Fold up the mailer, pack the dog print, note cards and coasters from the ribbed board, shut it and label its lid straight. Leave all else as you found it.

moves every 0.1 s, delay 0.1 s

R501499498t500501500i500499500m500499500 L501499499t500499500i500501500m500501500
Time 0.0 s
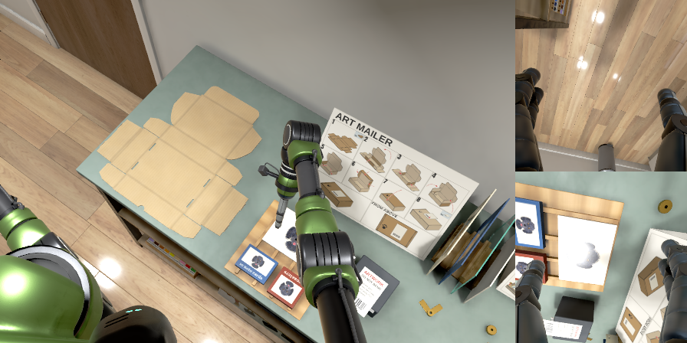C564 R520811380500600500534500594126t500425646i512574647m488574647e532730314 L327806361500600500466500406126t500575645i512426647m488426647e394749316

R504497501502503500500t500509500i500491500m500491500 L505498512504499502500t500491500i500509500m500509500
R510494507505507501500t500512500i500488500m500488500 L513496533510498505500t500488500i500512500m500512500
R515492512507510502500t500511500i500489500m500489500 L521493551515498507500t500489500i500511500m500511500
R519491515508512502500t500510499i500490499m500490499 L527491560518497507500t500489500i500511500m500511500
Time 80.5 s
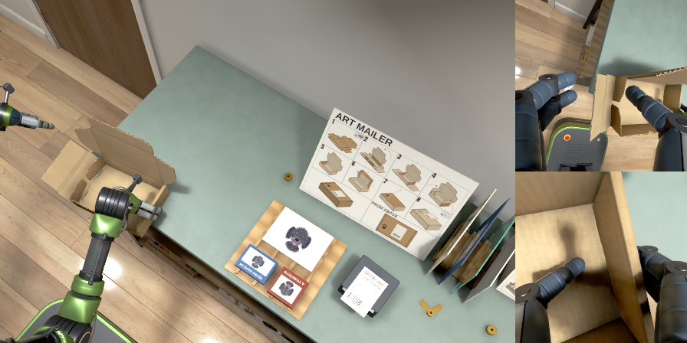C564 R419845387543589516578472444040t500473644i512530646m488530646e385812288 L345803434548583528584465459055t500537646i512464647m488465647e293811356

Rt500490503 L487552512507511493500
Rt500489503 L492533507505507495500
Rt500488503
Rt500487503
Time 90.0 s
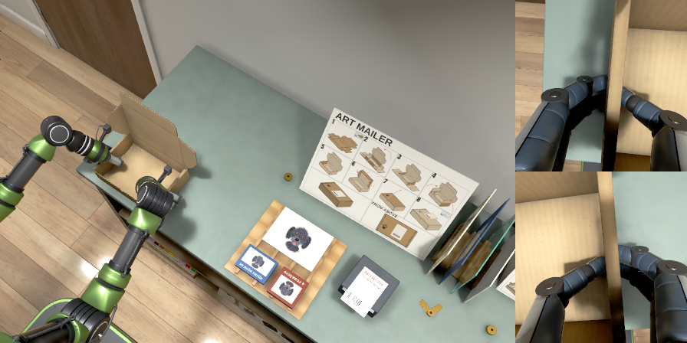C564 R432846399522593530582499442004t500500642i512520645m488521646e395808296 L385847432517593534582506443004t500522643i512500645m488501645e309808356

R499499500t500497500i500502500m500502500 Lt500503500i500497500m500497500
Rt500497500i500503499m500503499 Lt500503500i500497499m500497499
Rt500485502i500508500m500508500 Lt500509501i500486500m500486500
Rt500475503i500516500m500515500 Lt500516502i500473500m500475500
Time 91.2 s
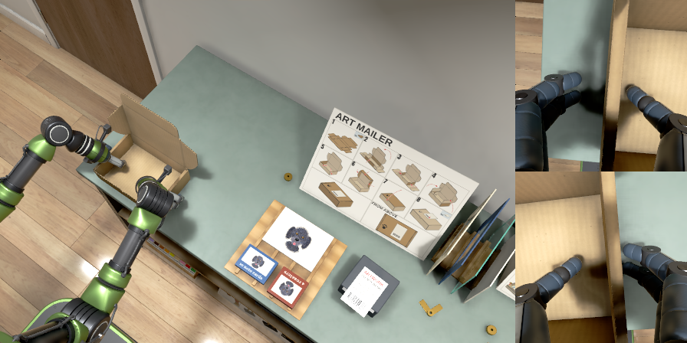C564 R432846399522593531582500443045t500469645i512532646m488531646e395808296 L386846432518593533582505443051t500538645i512470646m488470647e309808356

R507472496 L503469494t500497500
R505463496 L499463498499499499500t500495500
R505460495499499498500 L496459501501500501500t500494500
R510465492497500496500 L489465505502500504500
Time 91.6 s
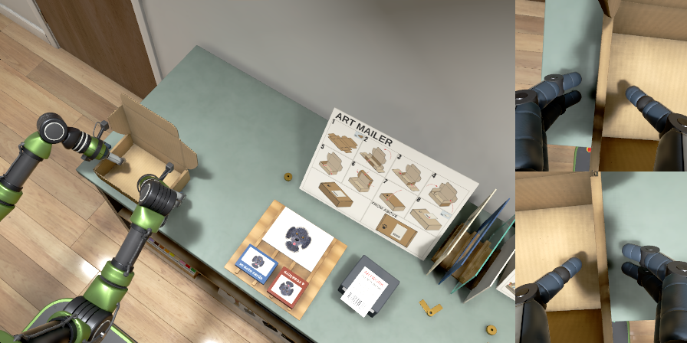C564 R435838398521593531583500444045t500469645i512531646m488531646e397807297 L387838430521593531583500444049t500536645i512470646m488470647e310808356

R516475487495500493500 L482474510505500507500
R516489487494500492500 L482489510505500508500
R511504491 L487504507
R505512495 L493512503
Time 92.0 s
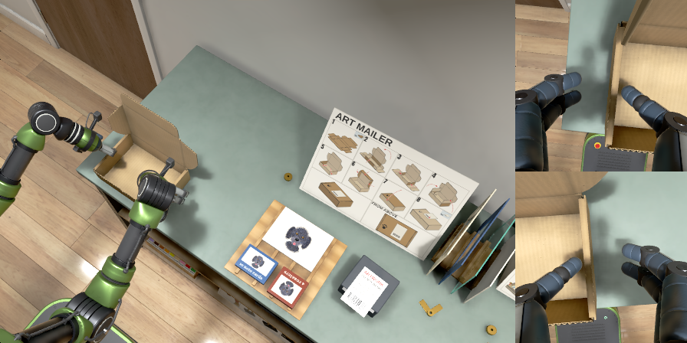C564 R439830395527592528583493445045t500469645i512531646m488531646e398806299 L383829433516592535583507444045t500532645i512470646m488470647e311807358

R501514497 L497514501
R500512498 L499512500
R500515498t500499501 L499514500
R501508499 L499507500
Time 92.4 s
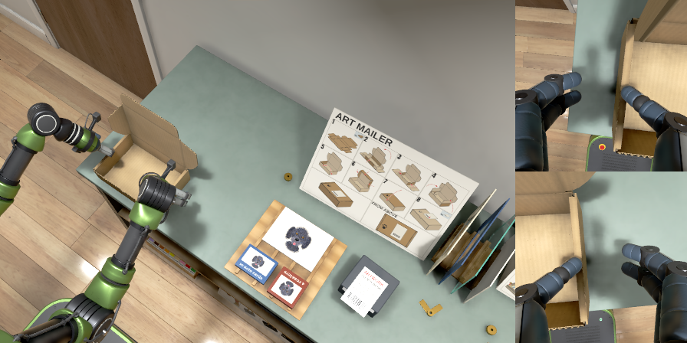C564 R440831394529592527583490445044t500470644i512531646m488531646e398806299 L381832433514592537583509444044t500531645i512470646m488470647e310807358

R501495498t500498502 L498494500
R495477492499500499500 L495476493501500501500
R486459482502500499500 L489458480502500499500t500500501
R481456479 L488456475503500497500
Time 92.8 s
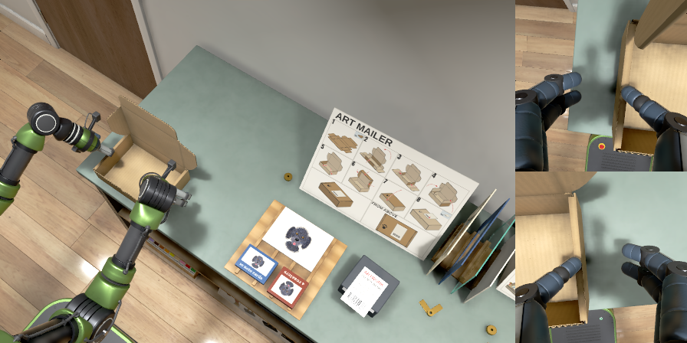C564 R440830394528592526583490445046t500468646i512531646m488531646e398807299 L381830433514592536583509444045t500532645i512470646m488470647e310807358

R485469482503500499500 L489469479
Rt500501499
hold
hold
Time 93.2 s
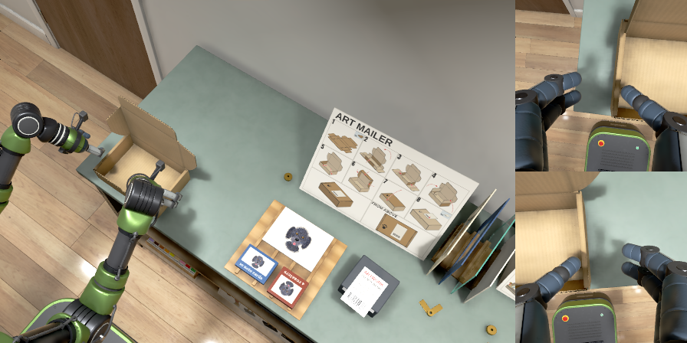C564 R435819388530591530583491444046t500468646i512531646m488531646e396808296 L378819427516591539583508445044t500532646i512470646m488470647e308809355

hold
hold
L499498498
R498498498 L498498498
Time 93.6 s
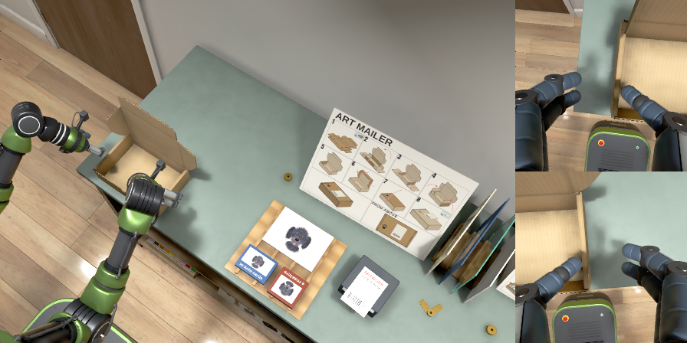C564 R436819389529591529583491444045t500469645i512531646m488531646e396808296 L378819427516591538583509445044t500532646i512470646m488470647e309809355

L498498498
hold
hold
hold
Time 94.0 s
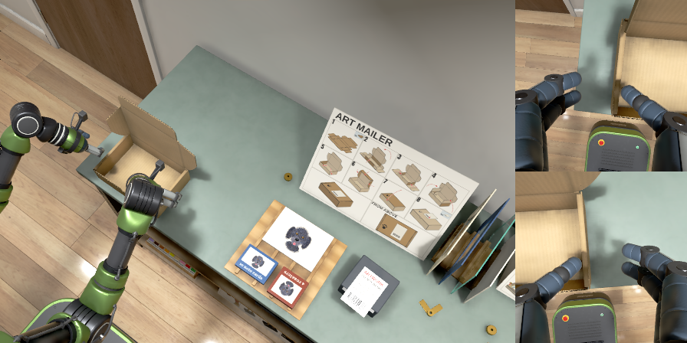C564 R436819388529591529583491444045t500469645i512531646m488531646e396808296 L378819427516591538583509445044t500532646i512470646m488470647e308809355

R500498492501500500500t500492500i500507500m500508500 L478493502501497495500t500507500i500492501m500492500
R501498485502500500500t500483500i500516500m500516500 L457487506502494490500t500516500i500484501m500484500
R502498480503500500500t500476500i500523500m500524500 L439482509503492487500t500523500i500477500m500477500
R502497478503500500500t500479500i500520500m500521500 L433480510503491485500t500526500i500473500m500473500
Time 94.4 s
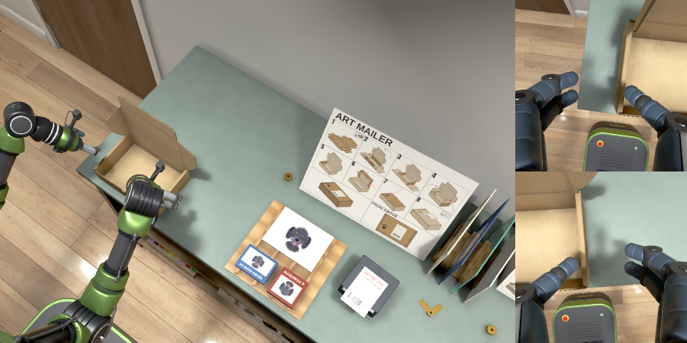C564 R436819386529591531583492444065t500458646i512541646m488540647e395809293 L370817428520589540585504448064t500541646i512460647m488460647e302811352

R502498478503500500500i500513500 L431480511503491485500t500524500i500477500m500475500
R502498478503500500500 L432482513503490486500t500521499i500482500m500482500
R503498478503501500500 L433483516504489487500i500488499m500488499
R503498478503501500500 L434484519504488489500t500507499i500491499m500493499
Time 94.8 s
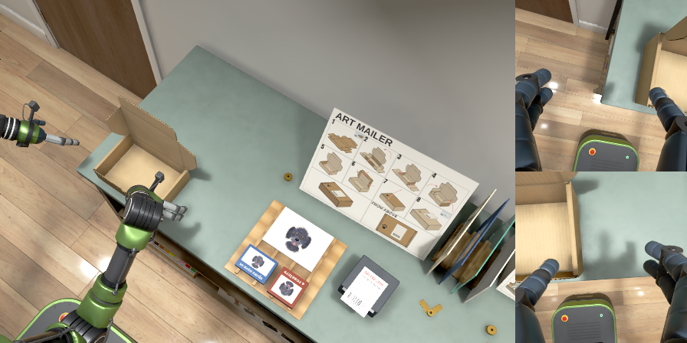C564 R437818379529589534583494444098t500442645i512557647m488557647e394811287 L348810432531584545590490457122t500571646i512433647m488432647e293813345

R503498478503501500500 L435485522503487490500
R502498478503500500500 L435486524503487491500
R502498478503500499500 L435487526503486491500m500499500
R503498478503500499500 L435488526503486491500
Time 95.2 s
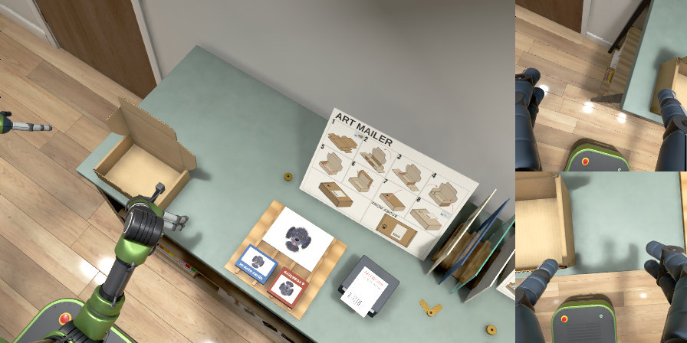C564 R437818373529588536582496443099t500441645i512557647m488557647e392812283 L330806439534579552593482468126t500575645i512426646m488427646e289814344

R502498478503500500500 L436488526503486491500
R503498478503501500500 L436488526502487491500
R502498478503501500500 L436487527502487491500
R503498478503501500500 L436487527502486491500
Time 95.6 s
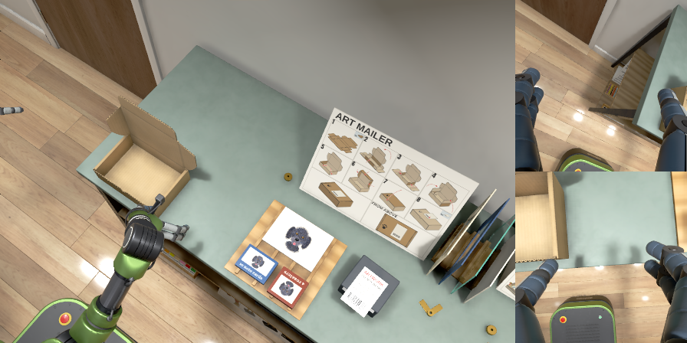C564 R438817366530587540582498443099t500441645i512557647m488557647e389813278 L309802448533573559594472481126t500575645i512426646m488426646e285813347

R502498478503500500500 L436487527503486492500
R502498479503500500500 L439488524503487492500
R502499484 L456491517502490494500
L475494509
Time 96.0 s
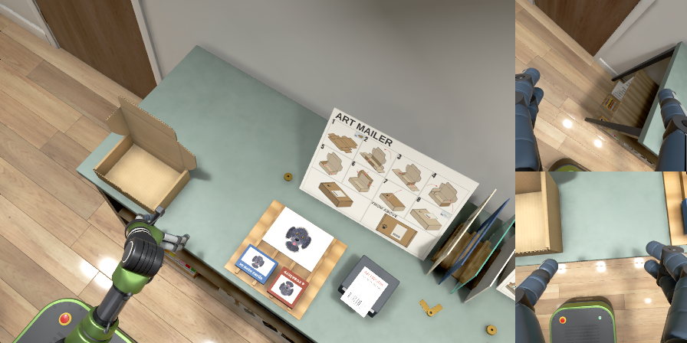C564 R439816359530585542582500443099t500441645i512557647m488557647e386814273 L288798457531569565593463494126t500575645i512426646m488426646e279811352

hold
L498499500
hold
hold
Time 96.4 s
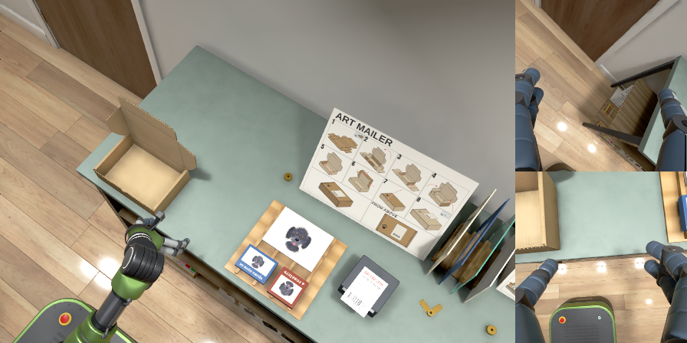C564 R440816358530585543582500443099t500441645i512557647m488557647e385814272 L282797460530567568592460499126t500575645i512426646m488426646e277811354

hold
hold
R501500499 L501500499
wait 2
R500500499
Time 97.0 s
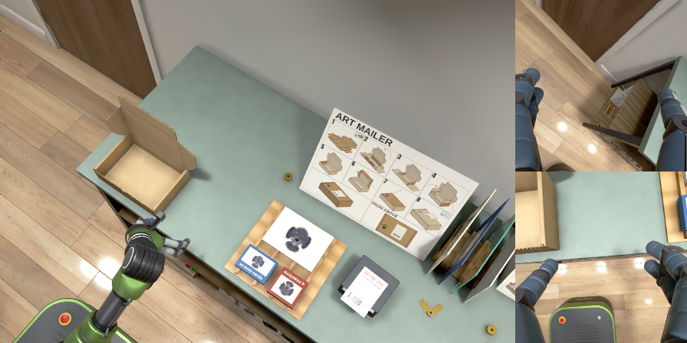C564 R440817358530585543582500443099t500441645i512557647m488557647e385814272 L282797460530567568592460499126t500575645i512426646m488426646e277811354

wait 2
B501497500
B503490500
B505480500
B507469500
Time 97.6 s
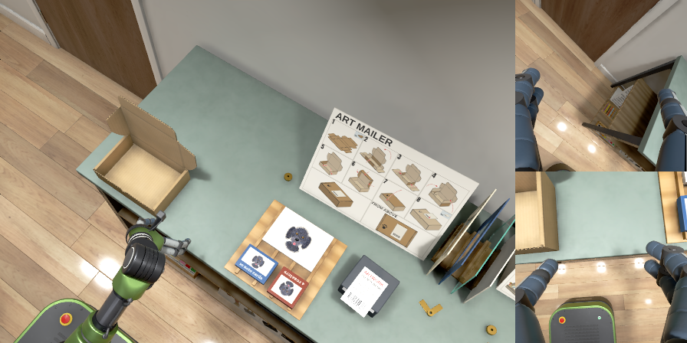C564 R441816357530585543582500443099t500441645i512557647m488557647e387814271 L283798459530567568592460499126t500575645i512426646m488426646e279811353

B510459499
B512451499
L502498498 B514444499
B515439500
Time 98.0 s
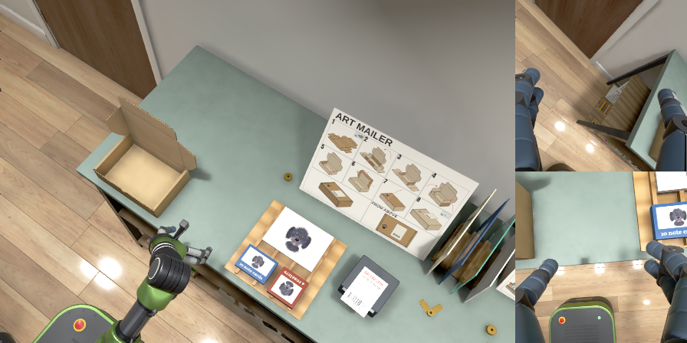C564 R458817350530585543582500442099t500441645i512557647m488557647e403814265 L300797453530567568592460498126t500575645i512426646m488426646e295811347

B516437500
B516436499
B516436499
B516438499
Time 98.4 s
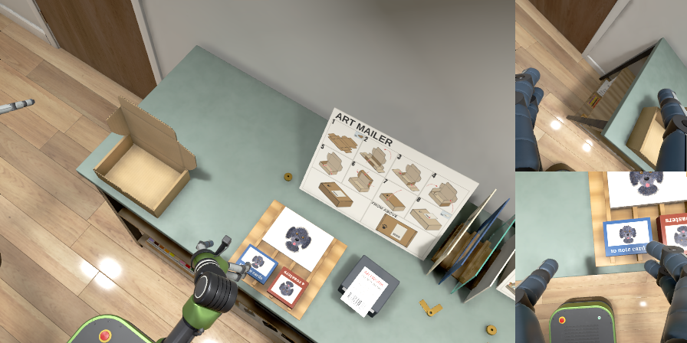C564 R484817340530585543582500442099t500441645i512557647m488557647e429814255 L327797443530567568592460498126t500575645i512426646m488426646e321811337

B515443499
B513449499
B511457500
B508466500
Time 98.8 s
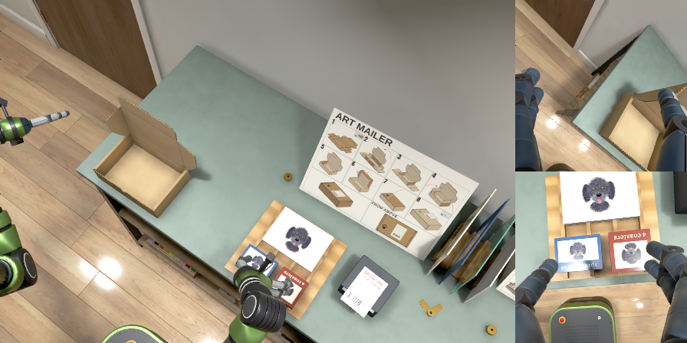C564 R509817331530585543582500442099t500441645i512557647m488557647e453814245 L352797433530567568592461498126t500575645i512426646m488426646e346811328

B506476500
B503487500
hold
hold
